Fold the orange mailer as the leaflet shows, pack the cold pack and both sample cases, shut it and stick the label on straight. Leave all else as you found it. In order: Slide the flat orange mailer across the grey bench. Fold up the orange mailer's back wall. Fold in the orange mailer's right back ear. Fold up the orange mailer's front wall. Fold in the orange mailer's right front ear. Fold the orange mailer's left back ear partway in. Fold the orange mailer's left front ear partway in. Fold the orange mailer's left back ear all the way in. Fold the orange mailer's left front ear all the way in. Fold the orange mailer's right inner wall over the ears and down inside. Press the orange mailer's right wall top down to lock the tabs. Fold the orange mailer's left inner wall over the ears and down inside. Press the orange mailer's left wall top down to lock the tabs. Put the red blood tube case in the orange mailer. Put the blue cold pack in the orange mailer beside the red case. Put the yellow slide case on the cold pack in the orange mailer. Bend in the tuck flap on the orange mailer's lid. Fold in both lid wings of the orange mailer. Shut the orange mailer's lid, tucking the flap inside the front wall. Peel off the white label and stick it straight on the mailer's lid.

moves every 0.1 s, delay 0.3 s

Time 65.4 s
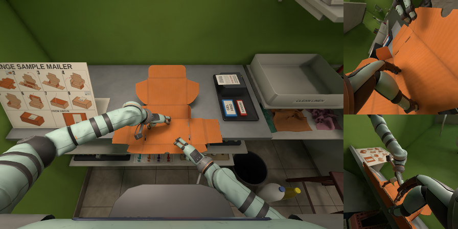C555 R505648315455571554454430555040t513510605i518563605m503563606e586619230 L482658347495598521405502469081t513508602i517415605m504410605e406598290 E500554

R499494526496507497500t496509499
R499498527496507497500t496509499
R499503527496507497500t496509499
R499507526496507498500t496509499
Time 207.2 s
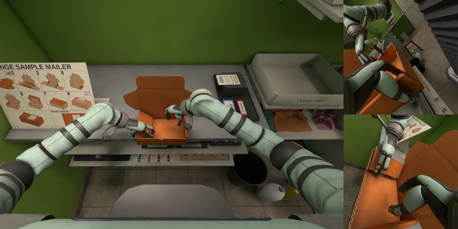C555 R499640342496600496421500561040t513514605i517565606m504568606e579604287 L464653330510599501401510492064t513496606i518422607m503417606e395602273 E500554

R506493497492515507500t500505499i500494499m500494499 L499500499500500503500
R507493497492515507500t500505500m500494500 L500500499500500503500
R506493496492515506500t500503500m500497500 L501500499500500503500
R506494497492515506500t500503500 Li500498499
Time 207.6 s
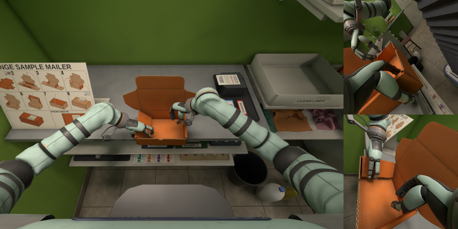C555 R501637340484598486436501577014t513525605i517552605m504553605e581605284 L463654330507600500401507492064t513496606i518422607m503417606e395602273 E500554

R506493497492514507500t501509497i500494498m500497498
R506493497492515507500t500501500i500501501m500499500
R506493496492515506500t500504499i500499500m500499500 Lt500499500
R506493496492515506500t501510496i500495498m500496499 Lt500498500i500499499
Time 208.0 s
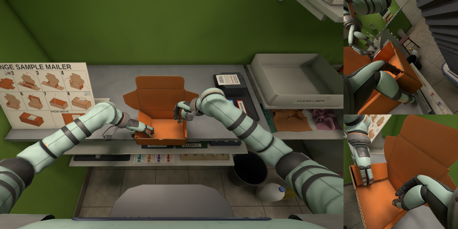C555 R504634339470593479456506589007t513529604i517549605m504549605e582607281 L463654330503600500400503492064t513496606i518422607m503417606e395601274 E500554

R506493496492515507500t499498501i500501500m500501500 Lt500497500i500500499m500501500
R506494497493514507500 Lt500496500i500501500m500502500
R506494496493514506500t499494502 Lt500495500i500501499
R506493496492515506500e497507490 Lt500494500i500502499m500502500
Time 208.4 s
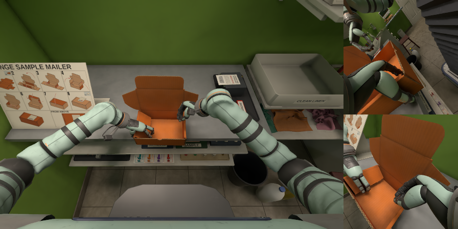C555 R506631338456586477477514596000t514536602i517545604m504546604e583609277 L463654330503600500400504492063t513495606i518423607m503417606e395601274 E500554

R502494497492515507500 Lt500494500i500503499m500503500
R497495498493515506500 Lt500493500i500504499m500503500
R486497501494516505500 Lt500492499i500504499m500503500
R473500505495516505500 Lt500491499i500506499m500503500
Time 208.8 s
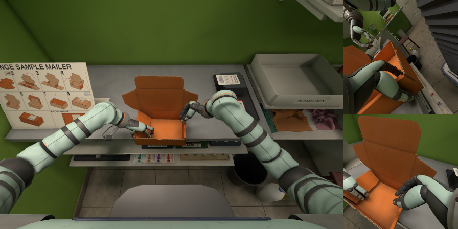C555 R508628337442578479497524597006t512530604i517549605m504549605e583612273 L463654330504600500400504492057t513492606i517426608m503419606e395601274 E500554

R464502507495517504500 Lt500489498i500507498m500504499
R460503508495517503500e465502510 Lt500487497i500512498m500508499
R458503508496517504500e474494519 Lt501485497i500513498m500510499
R458503508497518504500e479488525 Lt501483496i500516497m500512499
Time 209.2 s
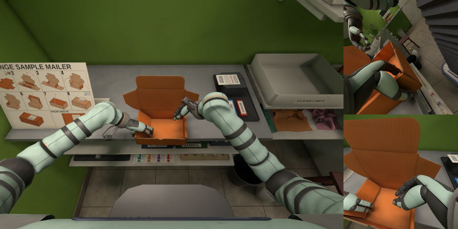C555 R499628339431571487518534592006t512530604i517549605m504549605e575615271 L463654330503600500400503492049t513487605i517428607m503423606e395601274 E500554

R459503508496518504500e476486527 Lt501484496i500516497m500511499
R460503508496517504500e467488519 Lt501485495i500515496m500510498
R460506506497514503500e461492509 Lt501483495i499516496m500508499
R460511502498510502500e462491507 Lt501481494i499516496m500507499
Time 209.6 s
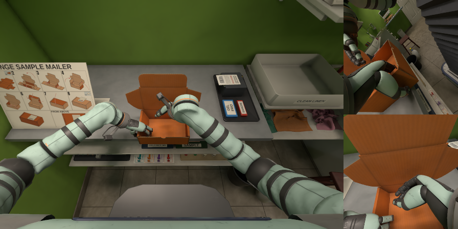C555 R480630343426567502539541582006t512530604i517549605m504549605e563613279 L464655330503600500400503492026t514475603i518438605m503435604e395601274 E500554

R472510500499505501500e476492506 Lt502480493i499517495m500507499
R490503499500502501500e492496504 Lt502477491i500518494m500508498
Re499499501 Lt502476491i500519494m500509498
Lt502476490
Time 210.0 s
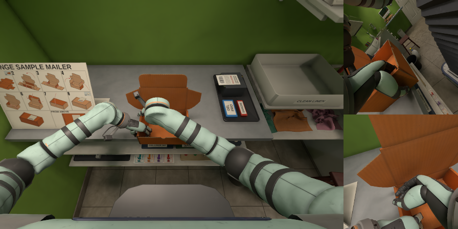C555 R463634346425565512552547572006t512530604i517549605m504549605e547609285 L464655330503600500400503492022t513475603i517441605m503440604e396601274 E500554

Lt502476490i499518494m501508498
Lt502477489i499518493m501509497
Li499518493m500509497
L501498497t501481491m500508497
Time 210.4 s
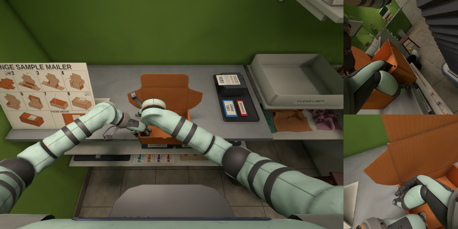C555 R461635346424564513552547571006t512530604i517549605m504549605e545608285 L464655330503600500400503492012t514469603i518446604m503444604e395601274 E500554

L502497496t500488495i498512496m500505498
hold
Li498511496
Lt500485494i499513495m500506498
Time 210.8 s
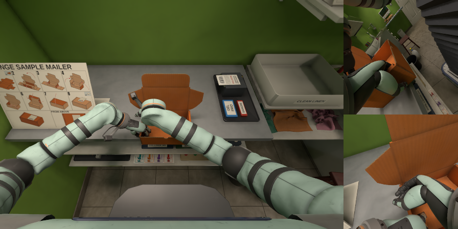C555 R461635346425564513552547571006t512530604i517549605m504549605e545608285 L464655330504600500400504492004t514465602i519449604m504447603e395601274 E500554

hold
hold
hold
Lm500507497
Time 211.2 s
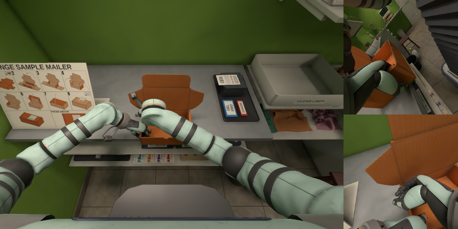C555 R461635346424564513552547571006t512530604i517549605m504549605e545608285 L464654330503600500400503492005t514466602i517449604m504448603e395601274 E500554

hold
hold
hold
hold
hold
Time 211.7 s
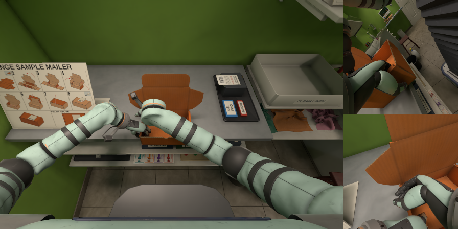C555 R461635346424564513552547571006t512530604i517549605m504549605e545608285 L464654330503600500400503492004t513466603i517450604m503448604e395601274 E500554

hold
Li500513496m501508497
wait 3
R504504501500502500500
R506509503500504500500 Lt500488495i500510496m500507496
R505509502500503500500 Lt500491497i500508497m500506497
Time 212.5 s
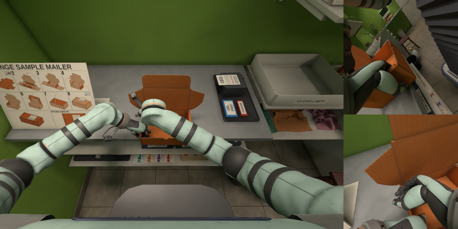C555 R461635346424564513552547571006t512530604i517549605m504549605e545608285 L464654330503600500400503492004t513466603i517450605m504448604e395601274 E500554

R502507500 Lt499493498i500506498m500505498
R501507500 Lt499493498m500504498
R501507500m499505503 Lt499490497m500505498
R501506499m499508504 Lt500488496i499507498
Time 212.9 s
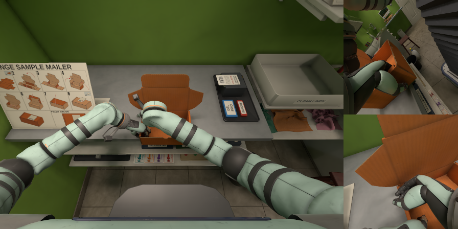C555 R463638348425564516555547569005t512530604i517549605m504547604e545609285 L464655330503600500400503492005t514467603i518450605m504449604e395601274 E500554

R500505499m499510506
Rm499513506 Lm500505498
Rm499515507
Rm498517508 Lt500489496
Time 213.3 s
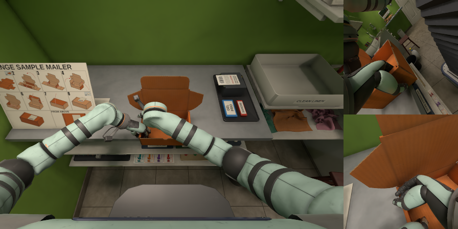C555 R463640348425564516555547569002t512530604i517549605m504541601e545609285 L464655330503600500400503492005t513468604i518451605m503449604e395602274 E500554

Rm498519508
Rm498520508
R500502499m498521508 Lt501485494i500508497m501506497
R500493498m498523508 Lt502475488i499515493m501509495
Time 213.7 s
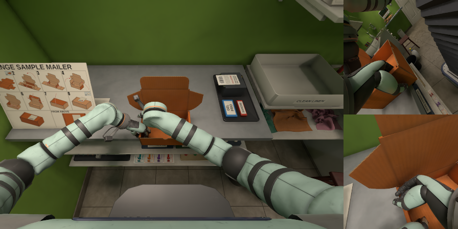C555 R463639349425564516555547569002t512530604i517549605m504541602e545609285 L464655330503600500400503492005t513468604i517451605m503449604e395602274 E500554

R501483498t500496500i500503500m498526507 Lt503472485i499517492m501511495
R504470499500499499500t500491500i500509500m498529502e501497505
R510464498502495497500t500486500i500514500m500521497e507496508 Lt504476488i502515493m500510495
R527474498505487492500t500483500i500517500m501507496e524497509 L501500498t505474487i503517493
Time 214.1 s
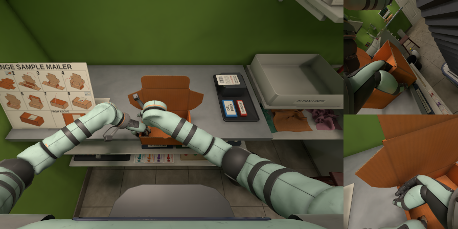C555 R463637348425564516555547569008t512530604i517549605m503552607e545609285 L464654330504600500400504492004t512467604i516451605m504450603e395601274 E500554

R543487499507480488500t500482500i500518500m502502497e542496509 L501501500t503481492i502512496m499507497
R549494499508477486500t500481500i500518500m501504499e550493509 L501500507t501481492i498511496
R550496499508476485500t500483500i500515500m501509500e551489508 L502498514500499500500
R550496499507476484500i500510500e551486507 L501499517t501479491i499512495m500508496
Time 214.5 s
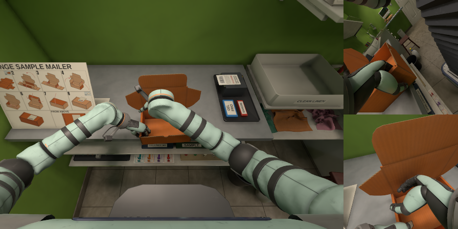C555 R472626347430570509549539578043t512515605i517565605m503576606e550607287 L464655330504600500400504492004t514467604i520451605m504450603e396601274 E500554

R548496499507476485500m500504500e549483504 L500498517500499500500t503476488i500515493m501509495
R548497498508475485500e548480501 L500498517500498500500t504473486i500516492m501510494
R548496497508476485500 L500498515t502479491i499512495m501508496
R548496497508476485500 L500499507t500494498i498503499m500502499
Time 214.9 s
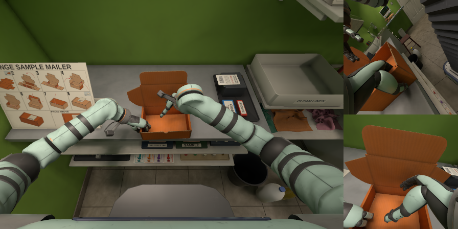C555 R493625347447585496524519595075t512496605i517583605m504583606e572603290 L464655336504600500400504491004t513467604i518451605m503450603e397601277 E500554

R548496497508476485500 L501498501t500501500i497498501m499500501
R548497497508476484500 Lt500501500i499498500m499499500
R548497497507476484500 Lt500501500i499498500m499498500
R548497497507476485500 L500499499t500502500i499497500m500498500
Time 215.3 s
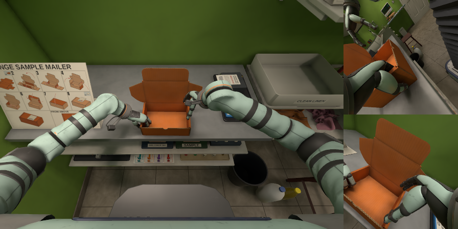C555 R515624346470595492490505599076t512495605i517584605m503584606e592594289 L464655341504600500401504490005t512468604i519451605m504449604e400600281 E500554

R543497498507479486500 L500497499t501508500i499494500m500493500
R525498498504488492500 L500491499t501511500i500493500m500492501
R507498499501496497500 L499482499t500508500
L499467499t500504500m500498501
